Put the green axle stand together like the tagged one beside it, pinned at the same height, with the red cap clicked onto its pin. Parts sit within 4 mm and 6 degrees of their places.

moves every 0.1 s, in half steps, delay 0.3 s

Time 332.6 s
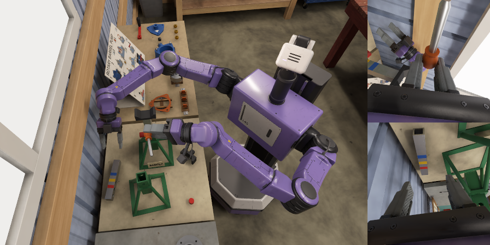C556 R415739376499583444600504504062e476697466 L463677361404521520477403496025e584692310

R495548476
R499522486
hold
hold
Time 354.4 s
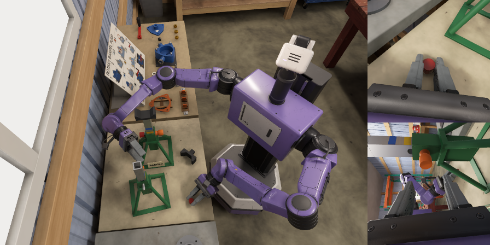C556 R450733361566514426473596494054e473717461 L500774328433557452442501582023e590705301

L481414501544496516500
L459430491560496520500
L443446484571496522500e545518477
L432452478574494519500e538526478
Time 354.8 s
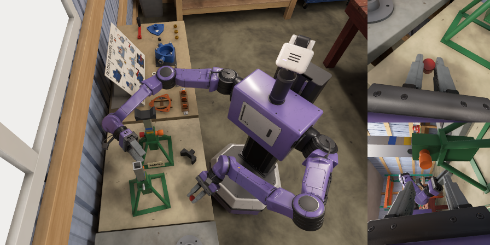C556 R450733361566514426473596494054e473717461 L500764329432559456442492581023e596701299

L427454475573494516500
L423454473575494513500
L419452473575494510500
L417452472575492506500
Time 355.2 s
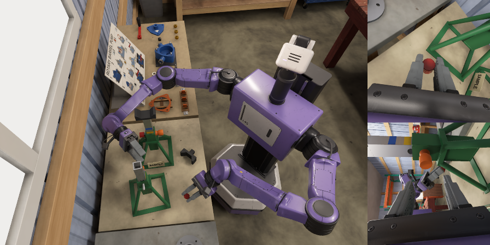C556 R450733361566514426473596494054e473717461 L492755327427564476442459570023e602703296

L417448472574492503500e467526509
L417448472574492498500
L418448470574492496500
L420450471574492491500
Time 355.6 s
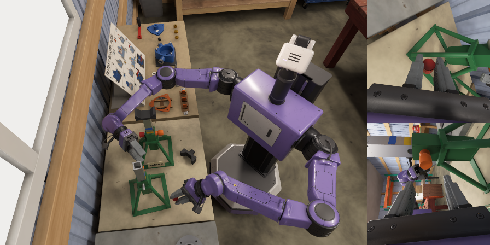C556 R450733361566514426473596494054e473717461 L480748323425566499442434547023e600705296

L423452473575492490500
L427454482572494486500
L432456494568496486500
L444466510554496487500
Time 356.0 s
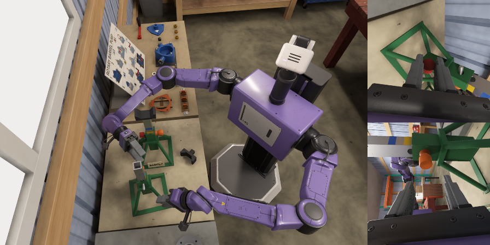C556 R450733361566514426473596494054e473717461 L468740318426564521438423516023e590711300

L460478526534498492500
L478488531
hold
L498498512
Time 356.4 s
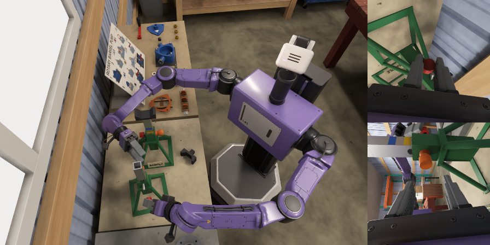C556 R450733361566514426473596494054e473717461 L457734317431559541432428488023e577713310

hold
hold
hold
hold
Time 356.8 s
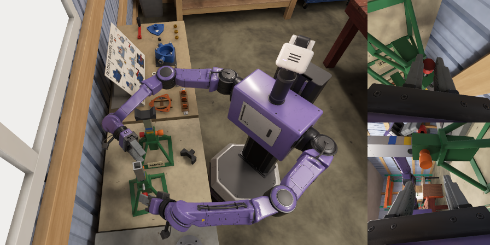C556 R450733361566514426473596494054e473717461 L456733321431558543431429485023e575713311

R501498498500500500460 L499498502
R501498494500500500460 L499498506
R500498491500500500463 L499498511
R502500488 L498498515
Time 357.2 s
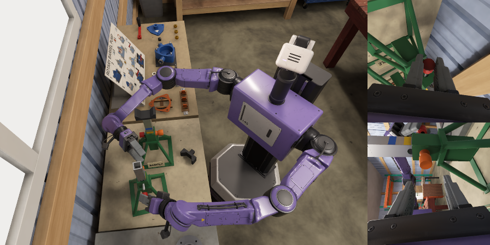C556 R450733361566514426473596494036e473717461 L455733321431558543431429485023e575713311

R503500486 L498498515
R504500484 L497500514
R504500484 L496500516
R504500484 L496500516
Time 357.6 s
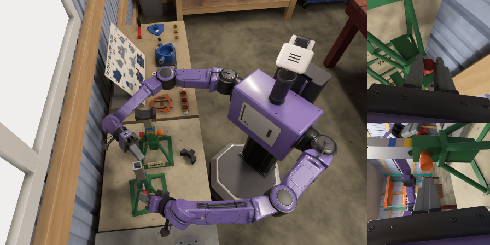C556 R451733360566514426473596494000e473717460 L455733323431558543431429485023e575712311

R502500485 L497500514
R502498485 L497500514
R503498483 L498500512
R504498484e498508492 L498500512
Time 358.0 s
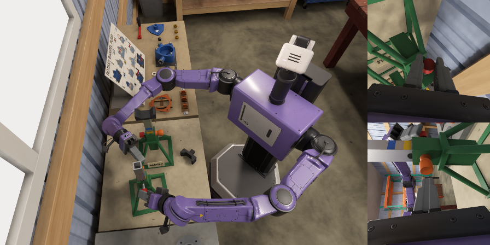C556 R451733357566514426473596494000e473717458 L454733325431558543431429485023e575712312

R504500484 L499498511
R502500488 L499498511e495506502
R501500489 L499498511
R502500492 L498500512
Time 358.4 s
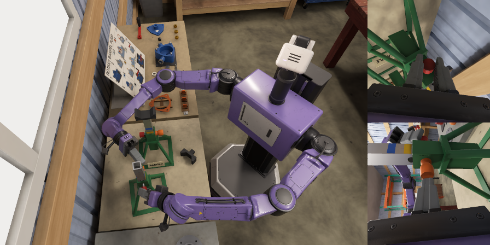C556 R452732355566514426473596494000e472718456 L454733327431558543431429485023e575712312

R503500490 L497500514
R504500489 L497500517503500499500
L496500519
hold
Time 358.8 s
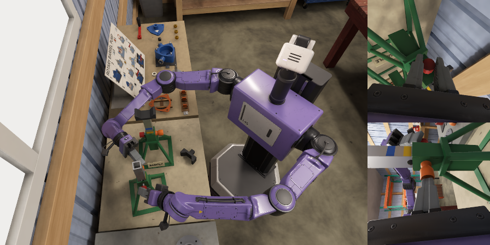C556 R452732354566514426473596494000e472718455 L454733327431558542431429485023e575713312

hold
hold
R505500487 L494498519
R506500485 L494498522
R507500483 L493498524
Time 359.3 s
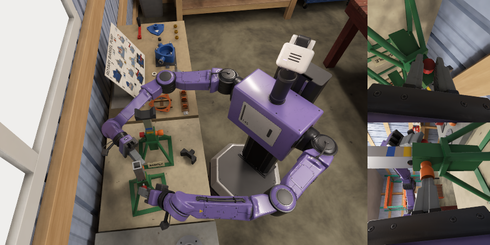C556 R451732354566514426473596494000e472718455 L454733327431559542431430484023e575712312

R508500482 L492500526
L492500526
hold
hold
hold
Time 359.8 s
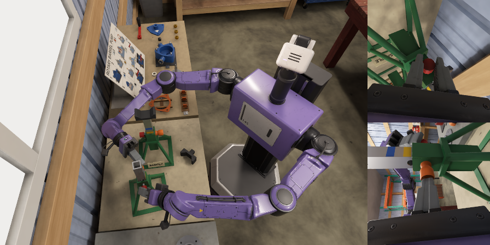C556 R451732354566514426473596494000e472718455 L454733327431559541431430484023e575712312

R507500488 L494500519
R506500494 L495500513
R504500498 L497500510
R503500502 L497500505
R502500505 L498498503
R500500509 L499498502
